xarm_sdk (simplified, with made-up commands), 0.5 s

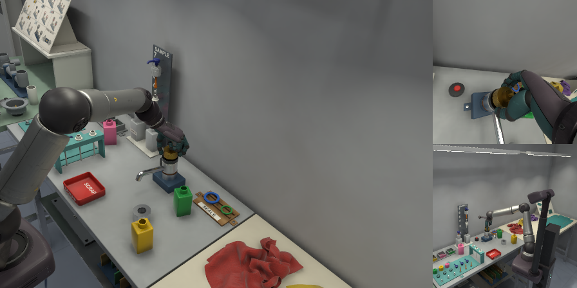R 615 -83 145, -1 2 -100, 70 -71 -2, 49, tips 15 14 125, 24 79 126, 6 79 126, -10 40 66, -22 39 59. Base. Camera -160 -702 857, 72 41 -55, 56 -82 13
arm.set_servo_cartesian([614.9, -82.5, 144.5, -179.0, -0.3, 44.8])
arm.set_gripper_position(438)
arm.move_thumb(15.3, 14.5, 124.5)
arm.move_index(23.9, 78.7, 125.6)
arm.move_middle(6.3, 79.2, 125.7)
arm.move_ring(-10.2, 40.2, 65.7)
arm.move_little(-21.6, 39.4, 59.3)
base.move(0.0, 0.0, 0.0)

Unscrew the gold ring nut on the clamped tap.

arm.set_servo_cartesian([615.2, -82.0, 146.7, -180.0, 0.0, 13.3])
arm.set_gripper_position(279)
arm.move_thumb(14.9, 21.3, 123.6)
arm.move_index(23.2, 73.5, 124.7)
arm.move_middle(6.4, 73.7, 124.2)
arm.move_ring(-10.4, 40.4, 65.7)
arm.move_little(-21.3, 39.4, 59.3)
